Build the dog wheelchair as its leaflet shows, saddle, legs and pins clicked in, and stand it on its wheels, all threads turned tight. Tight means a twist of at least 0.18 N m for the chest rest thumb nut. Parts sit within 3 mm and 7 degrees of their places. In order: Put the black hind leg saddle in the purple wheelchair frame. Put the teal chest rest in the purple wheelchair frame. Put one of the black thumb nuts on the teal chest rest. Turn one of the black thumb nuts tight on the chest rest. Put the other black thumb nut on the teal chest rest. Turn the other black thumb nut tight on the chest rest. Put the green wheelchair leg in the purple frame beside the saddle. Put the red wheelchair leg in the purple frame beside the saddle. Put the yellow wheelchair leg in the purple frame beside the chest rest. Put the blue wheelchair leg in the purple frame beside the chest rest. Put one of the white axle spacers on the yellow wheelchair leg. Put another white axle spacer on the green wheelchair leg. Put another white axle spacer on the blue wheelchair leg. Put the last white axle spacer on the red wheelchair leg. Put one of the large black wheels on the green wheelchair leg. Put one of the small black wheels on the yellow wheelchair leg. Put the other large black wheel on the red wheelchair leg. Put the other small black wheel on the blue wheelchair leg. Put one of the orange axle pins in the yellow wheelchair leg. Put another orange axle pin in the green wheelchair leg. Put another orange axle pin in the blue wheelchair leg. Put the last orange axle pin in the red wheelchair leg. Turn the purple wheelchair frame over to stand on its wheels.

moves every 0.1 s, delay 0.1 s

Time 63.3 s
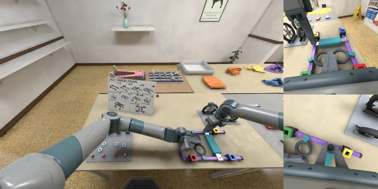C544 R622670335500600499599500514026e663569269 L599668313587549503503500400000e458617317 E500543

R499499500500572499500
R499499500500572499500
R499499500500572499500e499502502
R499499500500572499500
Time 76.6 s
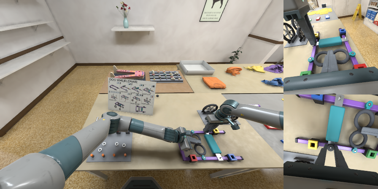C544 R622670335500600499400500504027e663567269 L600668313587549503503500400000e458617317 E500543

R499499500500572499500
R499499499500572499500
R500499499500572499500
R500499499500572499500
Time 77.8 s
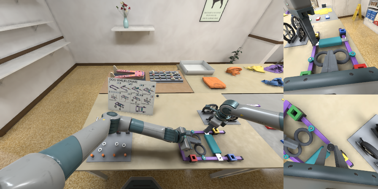C544 R623670335500600500584500555027e664569269 L600668313587549503503500400000e458617317 E500543

R499499499500574500500
R499499500500573500500
R499499500500573500500
R499499499500574500500
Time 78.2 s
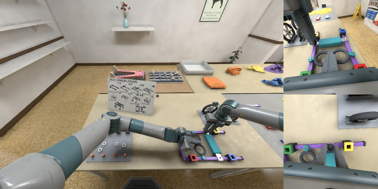C544 R623670335500600500596500473027e664569268 L599668313587549503503500400000e458617317 E500543

R499499499500573499500e499502502
R499499499500574499500
R499499500500573499500
R500499500500573500500
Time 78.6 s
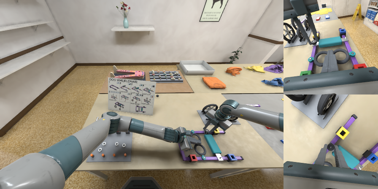C544 R622670335500600499544499410027e664570268 L600668313587549503503500400000e458617317 E500543

R500499500500573500500
R499499499500573500500e500501500
R499499499500570499500
R499499499500550499500
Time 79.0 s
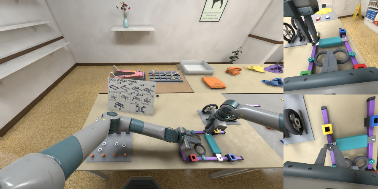C544 R622670335500600500462500408027e664571267 L600668313587549503503500400000e458617317 E500543

R500499499500527500500
hold
hold
hold
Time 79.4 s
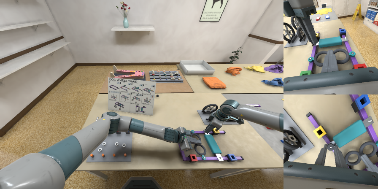C544 R622670335500600500434500425027e664571267 L600668313587549503503500400000e458617317 E500543

R499499498499501500511
hold
R499499499
hold
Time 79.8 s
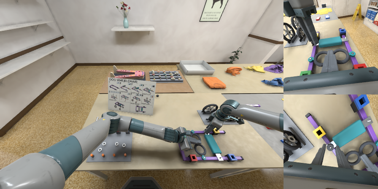C544 R622670335500600499434499425038e664571267 L600668313587549503503500400000e458617317 E500543

R500498500500499500500 L499504500
R500490500500491500500 L499495500
R500480499500481500500 L499484500
R499472499501474500500 L499473500
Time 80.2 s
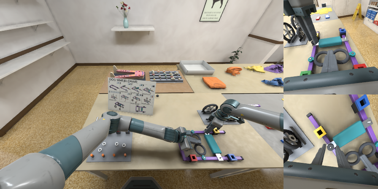C544 R622668335500600499438499422038e663571267 L599668313587550503504500400000e458616317 E500543

R498471499500473500500 L498468499
R498479499500480500500 L498476498
R499488499
hold
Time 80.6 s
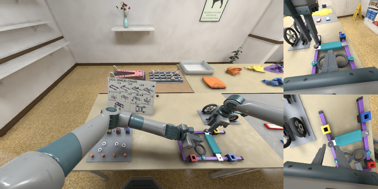C544 R622660335500600500462499408038e664568266 L599659313586550503504500400000e458611321 E500543

hold
hold
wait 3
R499500499 L498498498
hold
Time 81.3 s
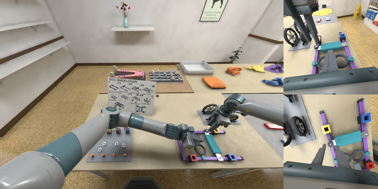C544 R622659335500600499463499407038e664567265 L599659313586550503504500400000e458611321 E500543

hold
hold
B501500501
B505496511
B513489527
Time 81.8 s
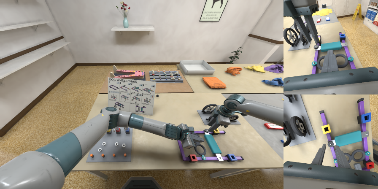C544 R622660335500600499463499407038e664568267 L599658313586550503504500400000e457611322 E500543

B522482545
B529478557
B531476561
B529478556
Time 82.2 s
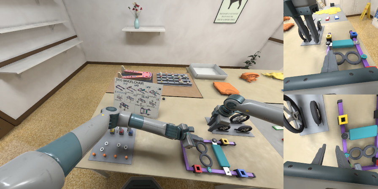C543 R622660336500600500463499407038e664568267 L599659314586550503504500400000e458611322 E500543

B523483545
R497496495501500499500 B513490528
hold
hold
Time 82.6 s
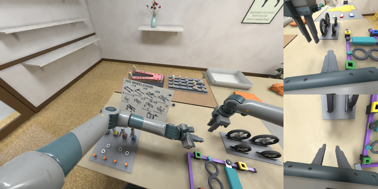C544 R622660334500600499463499407038e664567263 L598659312586550503503500400000e456611319 E500543

R500498497
hold
hold
hold
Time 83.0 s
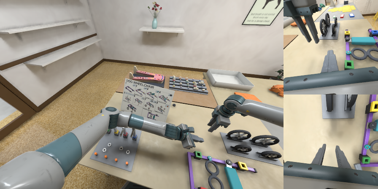C543 R622660335500600500463500407038e664568266 L599658313586550503504500400000e457611322 E500543

hold
hold
hold
hold
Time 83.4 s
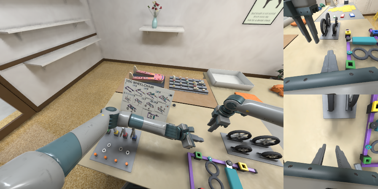C544 R622660335500600499463500407038e664568265 L599658313586550503504500400000e457611321 E500543

hold
hold
R493499509500494500512
R485499521500486500500
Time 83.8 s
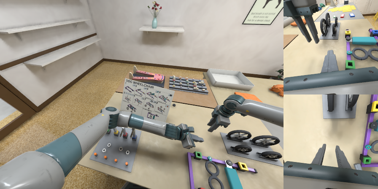C544 R622660335500600500463500407038e664568265 L599659313586550503504500400000e457611321 E500543

R475499539500476500500
R467500552500468500500
R462500560501463500500
R460500562501460500500
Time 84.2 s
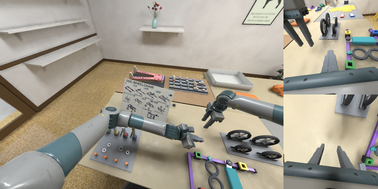C544 R615660346500600499485499401050e660572277 L599658313586550503504500400000e457611321 E500543

R460499562501460500500e461511562
R460499562501460500500
R460499563501460499500
R460500563501460499500
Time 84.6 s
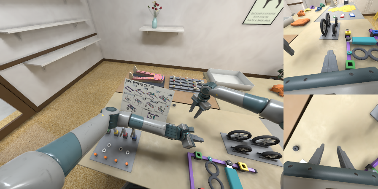C544 R602661366499600499532499405050e647576296 L599658313586550503504500400000e457611321 E500543

R461500563501460499500
R461501561501461500500
R465506555502465500500
R470512547502470500500
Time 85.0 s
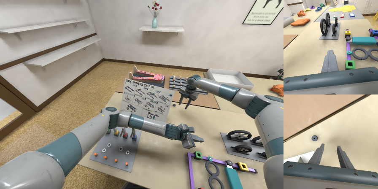C544 R589661388500600498571499430050e629578315 L599658312586550503504500400000e458611321 E500543

R479516534502478500500
R486516521502486500500
R493511510
R497505503501497499500
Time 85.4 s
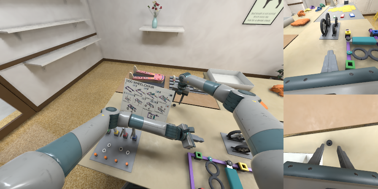C544 R580666401500600499589500454050e614581324 L599658312586550503504500400000e458611320 E500543

hold
hold
R499499499
hold
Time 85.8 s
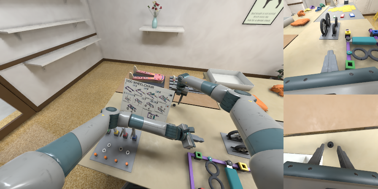C544 R579668402500600500590500456050e612581325 L599658312586550503504500400000e458611321 E500543

R499505499
R498517499501501501500
R498525499
R498526499
